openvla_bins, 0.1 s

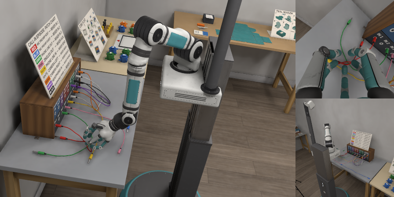R -281 203 1586, -78 49 38, 25 -30 92, 39, tips 0 -28 146, 26 -9 147, 16 22 146, -16 22 146, -27 -9 146. Camera 1169, 13 -83 -55

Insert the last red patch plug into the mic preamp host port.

121 126 130 126 138 135 63 128 128 128 128 128 128 128 128 128 128 128 128 128 128 128
